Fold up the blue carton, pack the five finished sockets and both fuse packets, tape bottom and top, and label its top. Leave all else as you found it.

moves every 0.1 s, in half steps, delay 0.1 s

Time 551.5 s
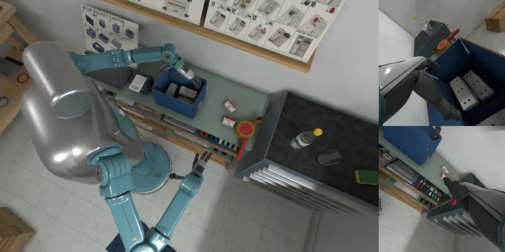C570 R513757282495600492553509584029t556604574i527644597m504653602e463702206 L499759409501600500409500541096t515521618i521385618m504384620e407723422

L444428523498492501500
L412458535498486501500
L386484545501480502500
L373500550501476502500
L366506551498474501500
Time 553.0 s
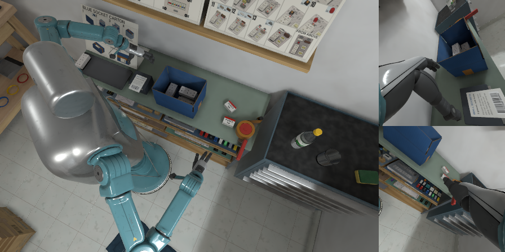C570 R513757282495600493553509584029t556604574i527644597m504653602e463702206 L431750436501600500400501496096t515521618i521385618m504384620e336690438

L449506518501490502500e449548450
L416512534500480500500e426580408
L381518545500472500500e415584375
L364520550501470502500e423562369
L361522549502468504500e446554373
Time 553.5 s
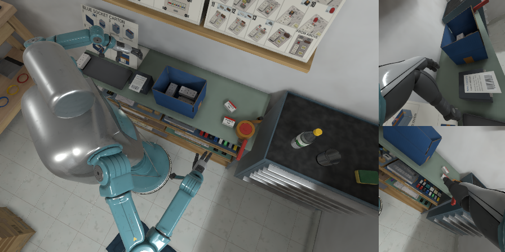C570 R513757282496600493553509584029t556604574i527644597m504653602e463702206 L411753444501600500402501480096t515521618i521385618m504384620e321703419

L365526549499468503500e471562377
L367528548499466503500e485548395
L367530548501466502500e497540413
L368532546501466502500e500528432
L371534546500466500500e500518450
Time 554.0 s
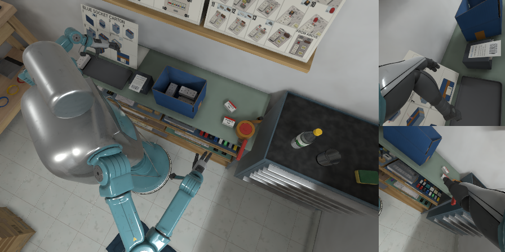C570 R513757282495600493553509584029t556604574i527644597m504653602e463702206 L375759456500600500412500453096t515521618i521385618m504384620e312715390

L371536546498464501500
L371538546500462500500
L370542545501462502500
L372544546501462502500
L376548544501460502500
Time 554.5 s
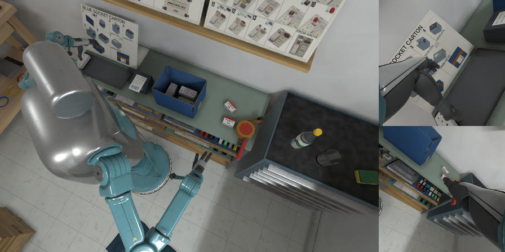C570 R513757282495600493553509584029t556604574i527644597m504653602e463702206 L341768468500600500432500427096t515521618i521385618m504384620e312718382

L383552540501460502500
L396554535501462502500
L426544526500470500500
L457530516500480500500
L482516509
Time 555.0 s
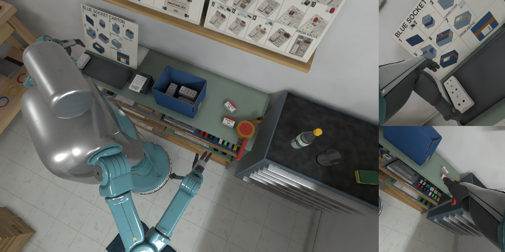C570 R513757282495600492553509584029t556604574i527644597m504653602e463702206 L315780476501600500458500409096t515521618i521385618m504384620e315720386

hold
L501502502501500502500
L503500501
hold
Lt500501500i500498499m500498499
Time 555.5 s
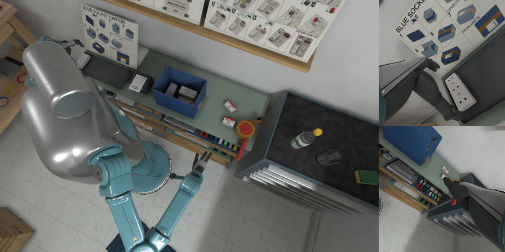C570 R513757282495600492553509584029t556604574i527644597m504653602e463702206 L314781477500600500460500408096t515521618i521385618m504384620e315721387

L500510500t498504497i500495497m500496497
L500524500
L502546499t498503498
L502568499t501501499
L503572501
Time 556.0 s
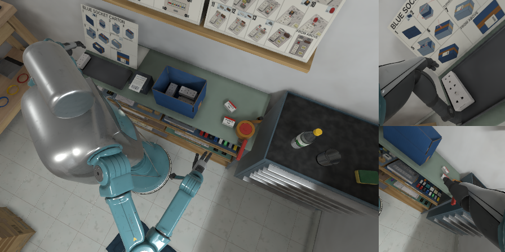C570 R513757282495600492553509584029t556604574i527644597m504653602e463702206 L314788477500600500460500409096t513525615i521380616m504381617e317723388

L503564501
L502546499
L501530497
L500516500
hold
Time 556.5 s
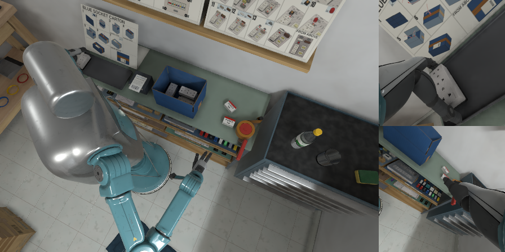C570 R513757282495600492553509584029t556604574i527644597m504653602e463702206 L314801477500600500460500409096t515525615i521380616m504380617e323728393

hold
hold
Lt500498502i500504503m500503503
Lt500491506i500510506m500509506
Lt500489507i500513508m500512507
Lt500493505i500512507m500513506
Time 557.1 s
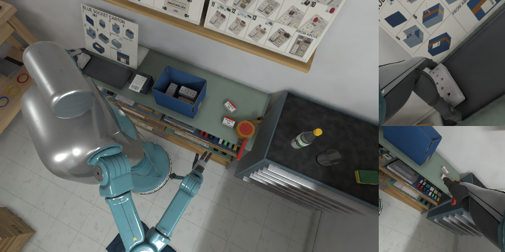C570 R513757282495600492553509584029t556604574i527644597m504653602e463702206 L314801477500600500460500409096t515522618i521386619m504386621e323728393

Lt501504497i500500499m500512503
Lt501493502i499514506m500504502
Lt500488503i499514505m500501500
Lm500499500
Li500509503m500501500
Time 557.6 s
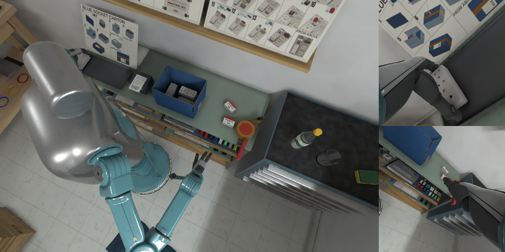C570 R513757282495600492553509584029t556604574i527644597m504653602e463702206 L315801477500600501460501409096t515520619i521388622m504396626e323728393

Li500511504
Lt499492502i500512504
Le514512501
Lt499490503i499513505m500502500e526522502
Le531526504
L498504496t500488504i499514505e528522506
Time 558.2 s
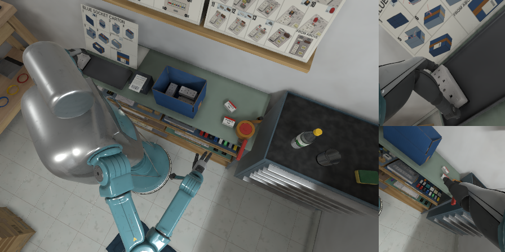C570 R513757282495600492553509584029t556604574i527644597m504653602e463702206 L314801477501600501460501408096t515518619i522388622m504397626e326730393

L499498498i499515505m500503501e516512500
L502486499t499488503m500504501
L502460499
L507434496500502500500
L521414489500506500500t499490502m500507500
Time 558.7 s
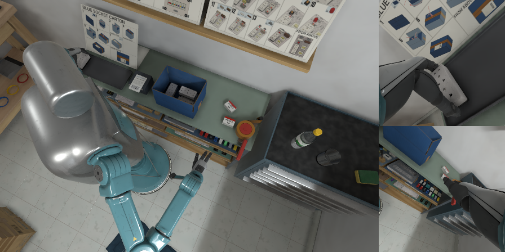C570 R513757282495600492553509584029t556604574i527644597m504653602e463702206 L315797477500600500460500408096t515515621i521387621m504395626e328732392

L544406481499512498500
L570406469497518499500
L588412462497522499500
L601418455496526497500
L606424452496528497500
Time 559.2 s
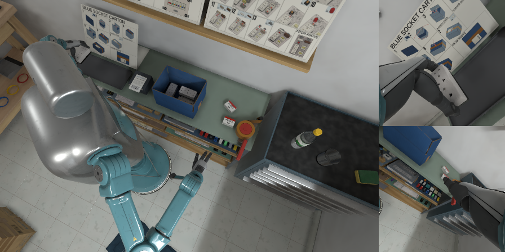C570 R513757282496600492553509584029t556604574i527644597m504653602e463702206 L328774471499600499449499414096t515515621i521387621m504395625e323730382

L611432450496528497500t498491502i500516506
L614436450496530497500e501502497
L616438449496530497500
L619440452496532497500
L621444456496532497500
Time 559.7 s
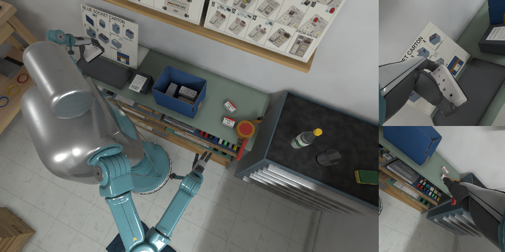C570 R513757282496600492553509584029t556604574i527644597m504653602e463702206 L356756458500600497429498429096t515516621i522387621m504396625e322730378

L623448464496532497500
L626450473495534496500
L630454480495534496500
L634460483496534497500
L635466480498532496500
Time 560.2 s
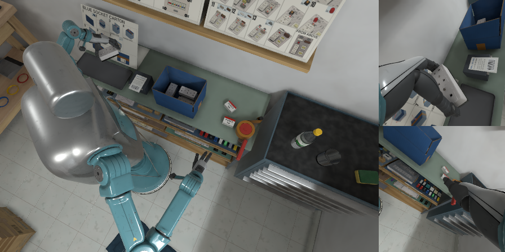C570 R513757282495600492553509584029t556604574i527644597m504653602e463702206 L388743449500600494412497452096t515516621i522387621m504396625e324728395

L633470470498530496500
L629476458496530497500e561476597
L626480446496528497500t499491502i498516506m501507502e569474588
L622484435498528496500e577478577
L615488423498530496500e586486563
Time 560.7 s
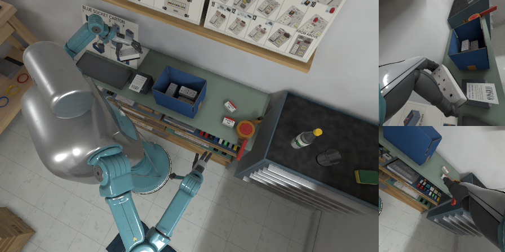C570 R513757282495600492553509584029t556604574i527644597m504653602e463702206 L421736439498600492403497478096t515516621i522387621m504396625e338722422

L610492416496530497500e601504546
L608496413496530497500e616520526
L610502414495532496500e626530507
L617506422495532496500e632530493
L622512430498532496500e636522482
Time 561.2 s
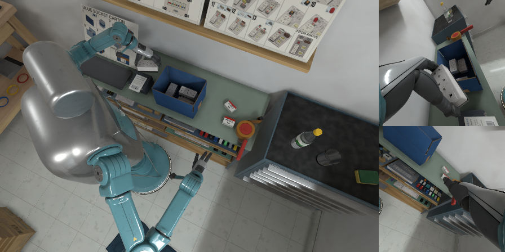C570 R513757282496600492553509584029t556604574i527644597m504653602e463702206 L449735418497600491400497504096t515516621i521388621m505396626e366723432

L625520438498534496500
L624526443498532496500
L618534448498530496500
L603538456498526496500
L576532468498520496500
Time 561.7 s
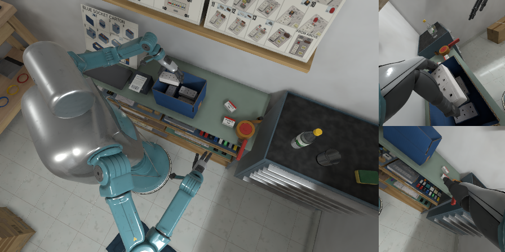C570 R513757282496600492553509584029t556604574i527644597m504653602e463702206 L480741402495599489405499532096t515516621i521388621m505396626e398726425

L548522479499512498500
L522510490
L508504498
hold
hold
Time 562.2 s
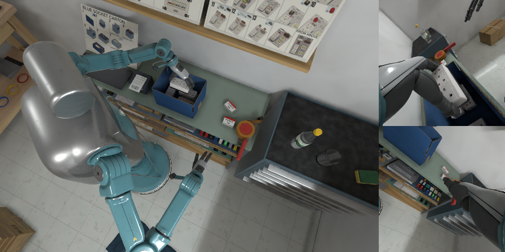C570 R513757282496600492553509584029t556604574i527644597m504653602e463702206 L491746397494599489409499541096t515516621i521388621m505396626e407725421

L502518499
L502540499
L505570497
L510590497
L512600496
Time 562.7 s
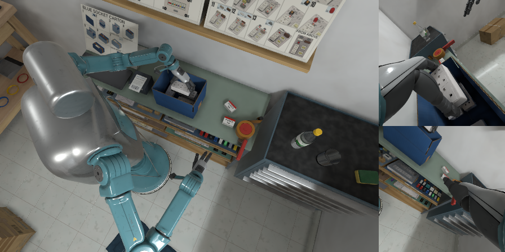C570 R513757282495600492553509584029t556604574i527644597m504653602e463702206 L492756396495599489409500541096t515516621i521388621m505396626e406727419

L512600496t499492502i499515505m499507501
L509600495
L505596497
L502580499
L500560500
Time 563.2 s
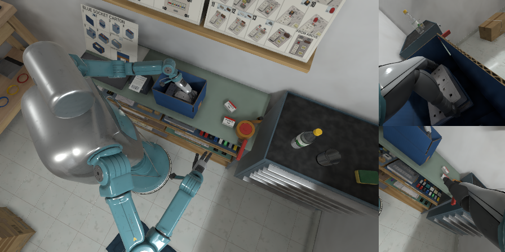C570 R513757282495600492553509584029t556604574i527644597m504653602e463702206 L495782396494599489409499541096t515516621i521389622m504396626e405733412

L500536500
L500520500
L500508500
hold
L500500500
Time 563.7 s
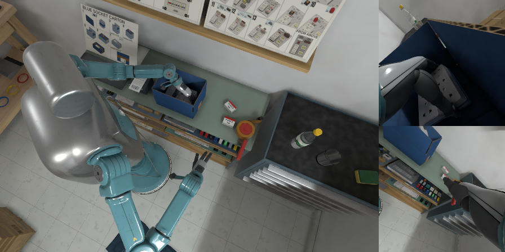C570 R513757282495600492553509584029t556604574i527644597m504653602e463702206 L495789395495599489409500541096t515516621i521389622m504395626e405735409

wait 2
Lt499496501i500507503m500504501
Lt500501500i500501500m500501500
Li500500499m500499500
Lt500501499i500499499m500498499
Lt500501499i500497498m500497498
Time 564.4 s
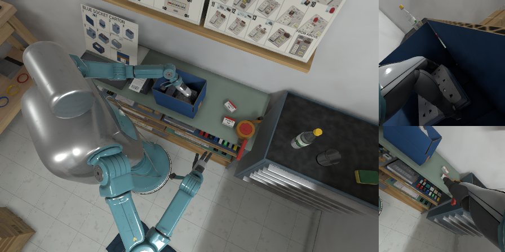C570 R513757282495600492553509584029t556604574i527644597m504653602e463702206 L495789396495599489409500541096t515519620i521386620m504395626e405735409

Lt500501498i500498498m500497498
Lt500503498i500493495m500492496
Lt502504497i500492494m500493496
Lt500502499i500497496
Lt502499500i500501499m500498498
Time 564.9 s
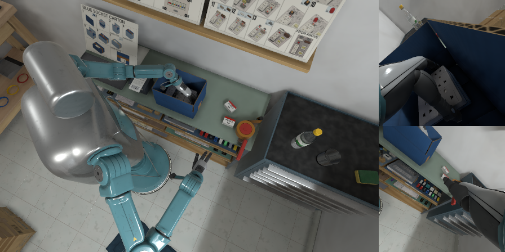C570 R513757282495600492553509584029t556604574i527644597m504653602e463702206 L495789396495599489409500541096t516523617i521382619m504386621e405735409

Lt502498501m500499499
Lt502499501i500502501
hold
hold
L500496500t498499500
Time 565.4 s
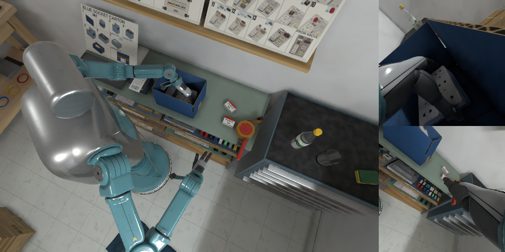C570 R513757282495600492553509584029t556604574i527644597m504653602e463702206 L495789396495599489409500541096t518522618i521385619m504385620e405735409

L500486500t497499500
L500470500
L500452500t499500500
L498436501
L496426502
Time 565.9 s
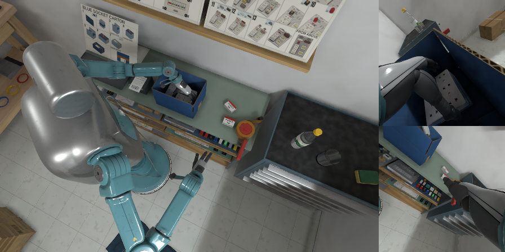C570 R513757282495600492553509584029t556604574i527644597m504653602e463702206 L494782395495599489409500541096t515521618i521385619m504385620e405734411

L495416503
L493406504
L489400506
L487400505
L490412503
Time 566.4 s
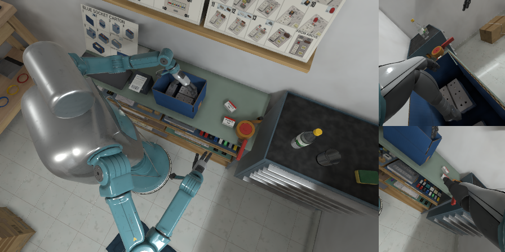C570 R513757282495600492553509584029t556604574i527644597m504653602e463702206 L492758397495599489409500541096t515521618i521385619m504385620e405729417

L493434504
L496460502
L498482501
hold
hold
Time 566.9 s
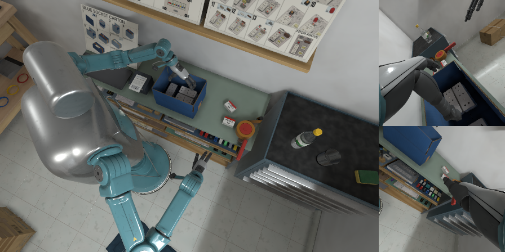C570 R513757282495600492553509584029t556604574i527644597m504653602e463702206 L491746397495599489409500541096t515521618i521385619m504385620e407725421

hold
B501498500
B505492500
L502500499 B511482500
B518473500
B523465500
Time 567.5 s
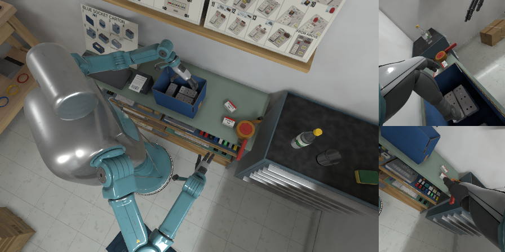C570 R518756280496600492553509584029t556604574i527644597m505653602e467702204 L496746395495599489409500541096t515521618i521385619m504385620e411725419

B527458500
B530452500
B533448500
B535445500
B536444500
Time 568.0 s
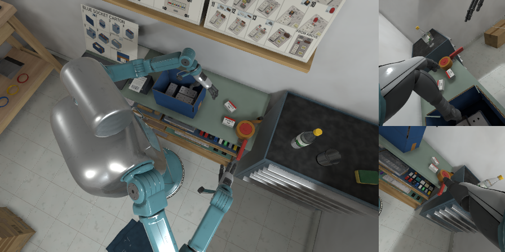C570 R546757267496600492553509584029t556604574i527644597m504653602e492702192 L523746382495599489409500541096t515521618i521385619m504385620e436725407

B536444500
B534447500
B532450500
B529455500
B525461500
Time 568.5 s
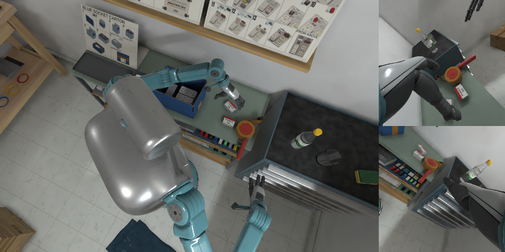C570 R578757253495600493553509584029t556604574i527644597m504653602e524702178 L555746368495599489409500541096t515521618i521385619m504385620e468725393

B520469500
B514477500
B508486500
hold
hold
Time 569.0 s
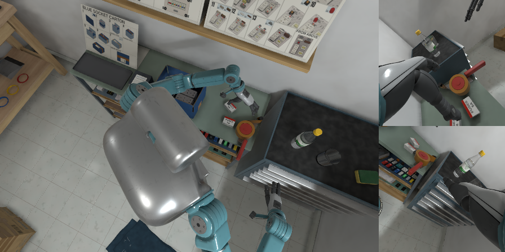C570 R592757246495600493553509584029t556604574i527644597m504653602e541702170 L570746361495599489409499541096t515521618i521385619m504385620e485725385

hold
hold
hold
hold
hold
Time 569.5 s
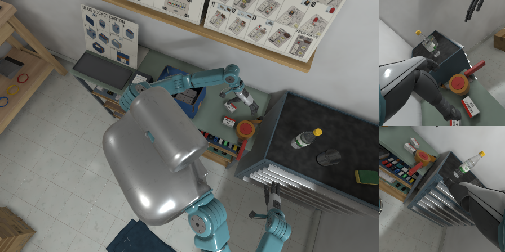C570 R591757246495600492553509584029t556604574i527644597m504653602e541702170 L569746361495599489409500541096t515521618i521385619m504385620e485725385

L499502503i500501500
L499508507501492502500t500495504i500506504m500505504
L499518514501484502500t500489506i500511506m500511505
L497534529502470504500i500512505m500512504
L495548541506458506500t500487503i500514503m500512502
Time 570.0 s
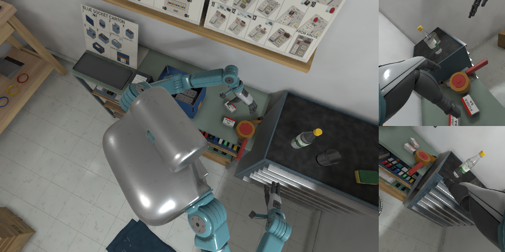C570 R591757246495600492553509584029t556604574i527644597m504653602e541702170 L569749363495599489406499534096t515515622i521393624m504392624e484726385

L495558550506448508500t500488502i500510501m500510501
L496562552506444508500t500492500i500510500m500512500
L496562552506444508500t500499500i500505500m500511500
L496562552506444508500t499500500i500505500m500505500
L496562552506444508500t500495500i500504500m500503500
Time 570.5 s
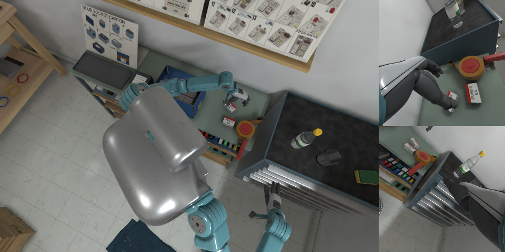C570 R591757246495600492553509584029t556604574i527644597m504653602e541702170 L568764376492599491401491487078t515503624i521408625m504410625e478731383

L496562552506444508500t500495500m500502500
L495560550506446506500t500496500
L496556548506450506500t500496500
L497542536505462504500i500503500m500501500
L499526523505476504500t500499500i500501500m500500501
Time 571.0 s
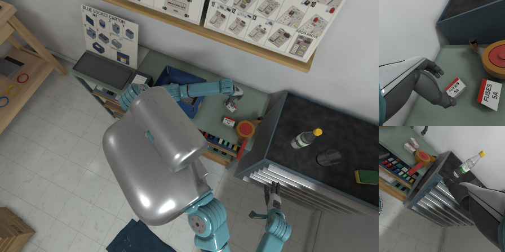C570 R591757246495600492553509584029t556604574i527644597m504653602e541702170 L567779389490599491419486443069t515496625i521412625m504412625e479735377

L499512512t500498500i500502500m500501500
L499504503t500499500i500499500m500499500
L500500500500500500500
hold
Li500499500
L501508497
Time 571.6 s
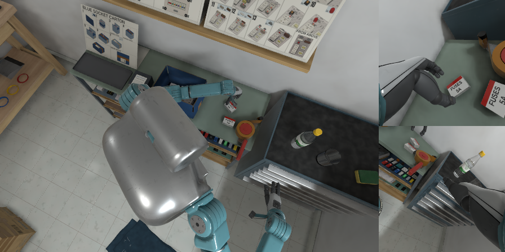C570 R591757246495600492553509584029t556604574i527644597m504653602e541702170 L566781392489599491424486437067t515495625i521413625m504412625e480735376

L501522497
L501542497m500501500
L501564497
L500572496
L500568496
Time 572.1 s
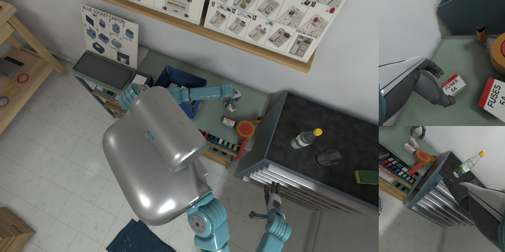C570 R591757246495600492553509584029t556604574i527644597m504653602e541702170 L567792391489599491424485437067t515495625i521412625m504412625e480736373

L500550500
L500532500
L500516500
L500508500
hold
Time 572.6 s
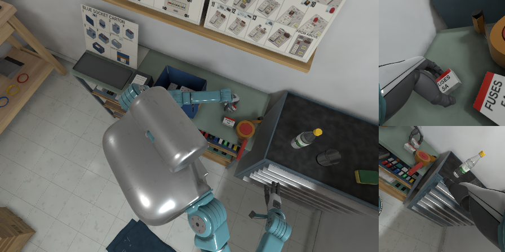C570 R591757246495600492553509584029t556604574i527644597m504653602e541702170 L567801391489599491424486437067t515495625i521412625m504412625e482737370

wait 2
Lt500495500i500506500m500506500
Lt500489500i500511500m500511500
Lt500489500i500512500m500512500
Lt500489500i500512500m500512500
Lt500490500i500507500m500507500
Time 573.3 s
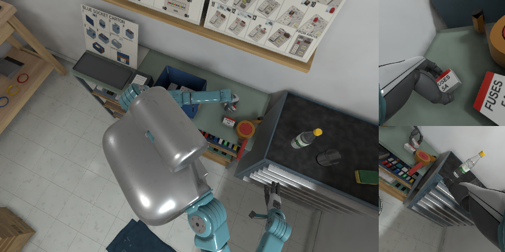C570 R591757246495600492553509584029t556604574i527644597m504653602e541702170 L567801391489599491424486437049t515486625i521422625m504422625e482737370

Lt500501500i500501500m500501500
Lt500496499i500503499m500501499
Lt501490498i500506498m500503498
Lt501485497i500508498m500504498
Lm500504499
Lt501486498i500510499m500506499
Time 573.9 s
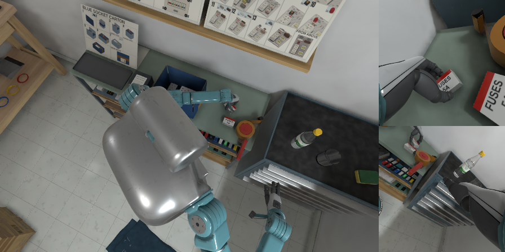C570 R591757246495600492553509584029t556604574i527644597m504653602e541702170 L567802391489599491424486437041t515483624i521427625m504426625e482737370

hold
hold
hold
L500496500
L500488500
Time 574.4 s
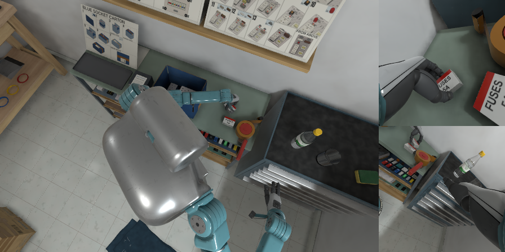C570 R591757246495600492553509584029t556604574i527644597m504653602e541702170 L567801391489599491424486437041t516483624i521427626m504427625e482737370

L499470498
L499448498
L496424493
L493406483
L488398473e490494519
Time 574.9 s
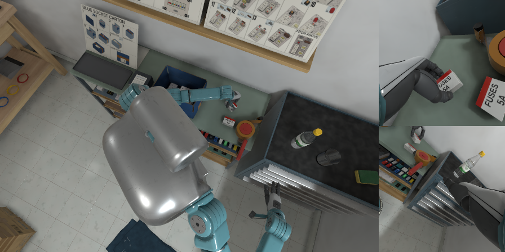C570 R591757246495600492553509584029t556604574i527644597m504653602e541702170 L566789390489599491423486437041t516483624i521427626m504427625e480737372

L484396461
L479398457
L481402456
L485418463
L489442472
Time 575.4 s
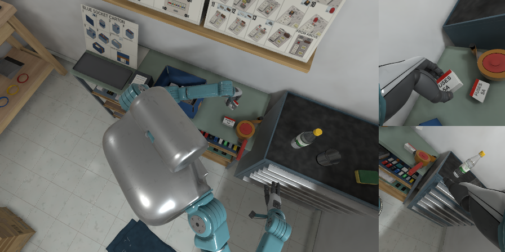C570 R591757246495600492553509584029t556604574i527644597m504653602e541702170 L562763380490599492423487437041t516483624i521427626m504427625e479736375

L493466483
hold
hold
L500500500
hold
B499501500
